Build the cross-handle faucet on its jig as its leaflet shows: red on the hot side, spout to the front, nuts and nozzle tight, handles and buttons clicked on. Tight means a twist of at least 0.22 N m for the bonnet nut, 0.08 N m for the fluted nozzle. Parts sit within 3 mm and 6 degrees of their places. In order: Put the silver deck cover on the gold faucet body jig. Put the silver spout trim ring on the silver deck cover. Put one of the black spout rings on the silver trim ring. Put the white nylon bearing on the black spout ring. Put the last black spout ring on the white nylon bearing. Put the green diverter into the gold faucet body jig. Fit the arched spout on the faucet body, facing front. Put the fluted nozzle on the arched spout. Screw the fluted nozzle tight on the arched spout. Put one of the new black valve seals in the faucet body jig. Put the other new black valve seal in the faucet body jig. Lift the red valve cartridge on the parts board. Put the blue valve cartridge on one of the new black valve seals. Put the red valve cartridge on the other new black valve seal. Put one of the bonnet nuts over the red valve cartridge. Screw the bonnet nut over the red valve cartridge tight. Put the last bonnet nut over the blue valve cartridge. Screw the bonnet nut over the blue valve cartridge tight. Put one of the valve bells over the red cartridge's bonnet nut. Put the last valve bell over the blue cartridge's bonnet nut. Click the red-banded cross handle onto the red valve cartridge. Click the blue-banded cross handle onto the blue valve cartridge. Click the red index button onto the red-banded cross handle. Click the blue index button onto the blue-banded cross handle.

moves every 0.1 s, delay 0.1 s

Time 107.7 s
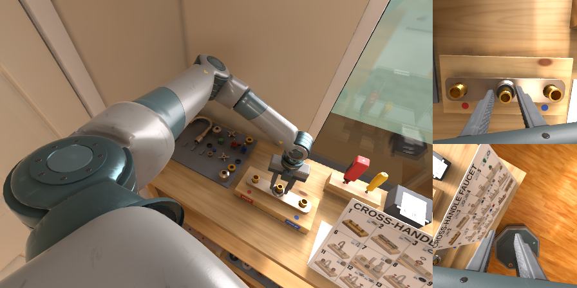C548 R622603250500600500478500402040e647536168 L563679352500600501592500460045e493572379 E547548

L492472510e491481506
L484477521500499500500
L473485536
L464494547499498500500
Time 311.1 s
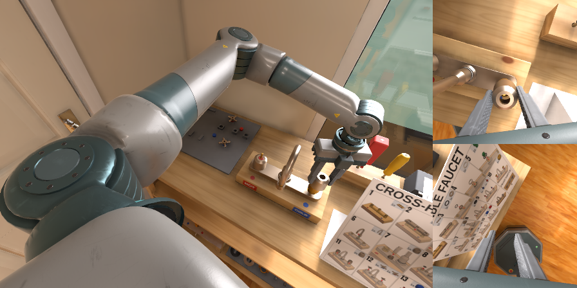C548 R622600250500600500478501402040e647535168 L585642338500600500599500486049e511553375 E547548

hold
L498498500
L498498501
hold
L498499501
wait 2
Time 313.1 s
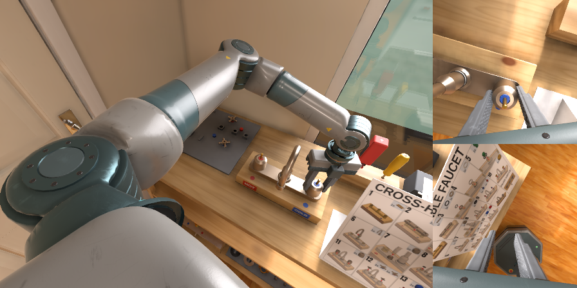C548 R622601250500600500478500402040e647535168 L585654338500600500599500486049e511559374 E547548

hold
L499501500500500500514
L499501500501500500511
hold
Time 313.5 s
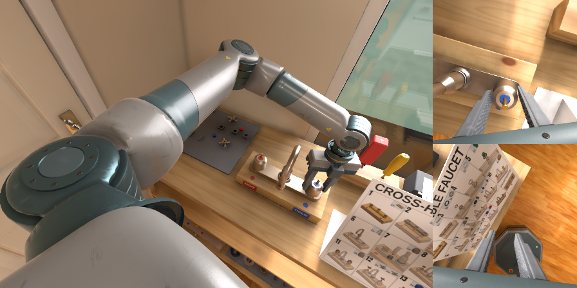C548 R622601250500600500478501402040e647535168 L584654338500600500599500486063e512560374 E547548

hold
hold
hold
L498486500
L498473500
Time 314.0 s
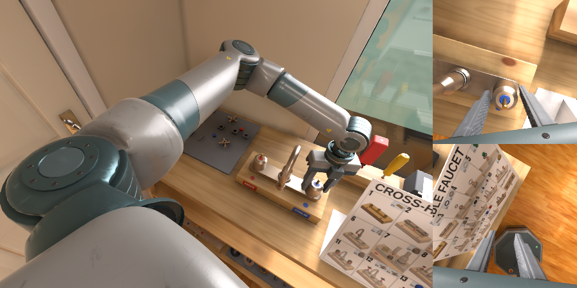C548 R622601250500600500478500402040e647535168 L585654338500600500599500486060e512560374 E547548

L499456500
L499449502
L498454514499499500500
L496466529
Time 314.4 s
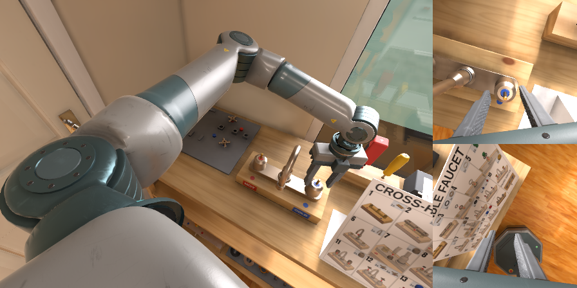C548 R622601250500600500478500402040e647535168 L584646338500600501599500486060e511554375 E547548

L492481547499498500500
Re500500502 L486490560500497500500e473494512
L473495562e461495515
L458497558500497500500e451496517
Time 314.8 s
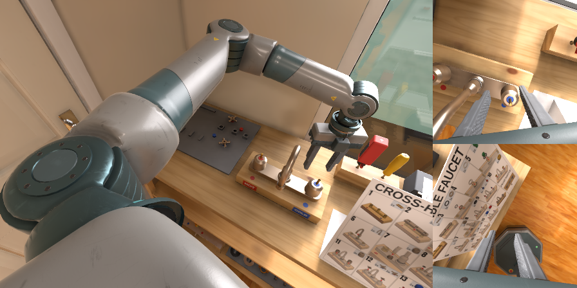C548 R622601250500600501478501402040e647535168 L583636350500600500599500487060e504549378 E547548

L446498551500497500500
L441499548500497500493
L444501551
L450504556500497500500
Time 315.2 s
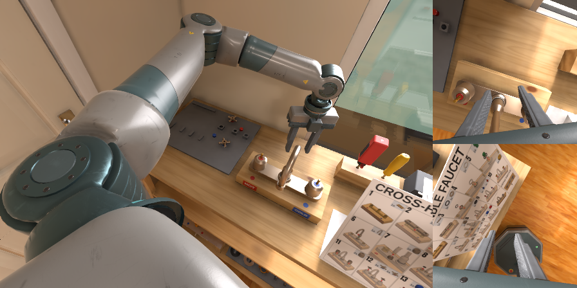C548 R622601250500600501478501402040e647535168 L570635368501600500600499491053e487548383 E547548

L457510560
L461516562501497501500e467507504
L463520563501497501500
L463521564
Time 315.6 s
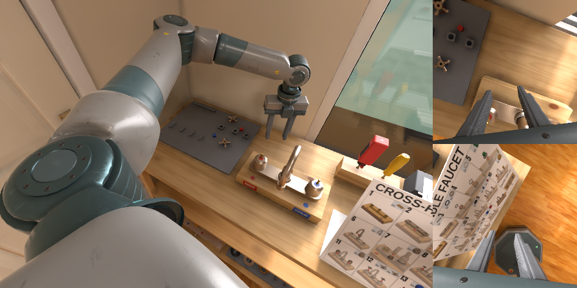C548 R622601250500600500478501402040e647535168 L556638386501600499600499493053e472550386 E547548

L463521564501497500500
L463521563
L463521563501497500500
L464521563501497500500
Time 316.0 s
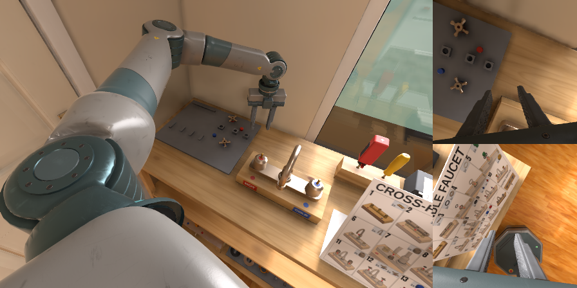C548 R622600250500600500478500402040e647535168 L544644406500600499600500496053e464553386 E547548

L464521563501497500500e499514499
L464521563501497500500e505515499
L463521563e512516499
L464520561501498500500
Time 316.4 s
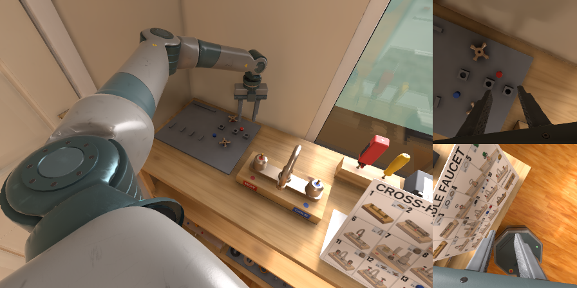C548 R622600250500600500478501402040e647535168 L534651426500600499600500499053e463557386 E547548

L469518553501498500500
L476514542
L485509526
hold
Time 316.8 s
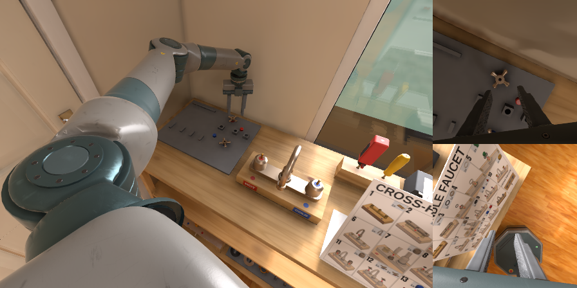C548 R622601250500600500478500402040e647535168 L525657442500600499600500501053e467563385 E547548

hold
L499498500501499500500
hold
hold
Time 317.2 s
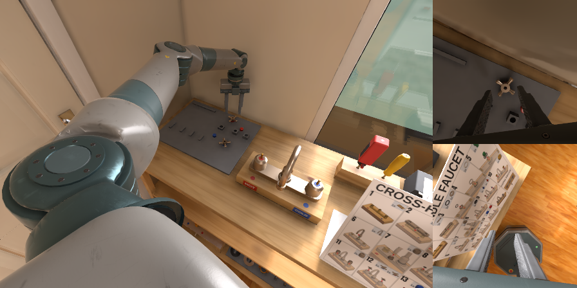C548 R622601250500600500478500402040e647535168 L522659447500600500600500501053e469565385 E547548

L501511499
L501523499501500500500
L501532499
L501532499
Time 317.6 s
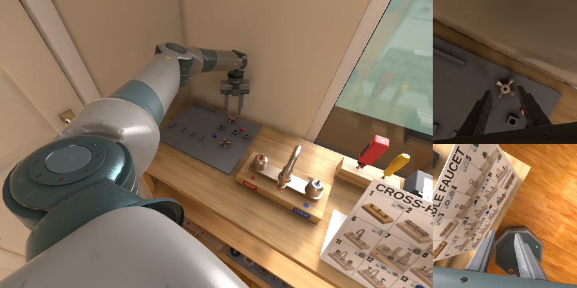C548 R622601250500600500478500402040e647535168 L522662447500600500600500502053e470566385 E547548

L500524499
L499515499
hold
hold
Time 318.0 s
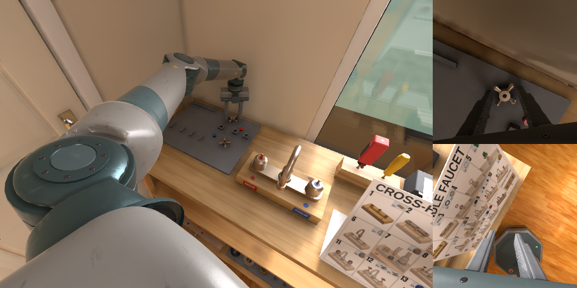C548 R622601250500600500478500402040e647535168 L522671447500600500600500502053e474572383 E547548

hold
L500499499500500500489
hold
hold
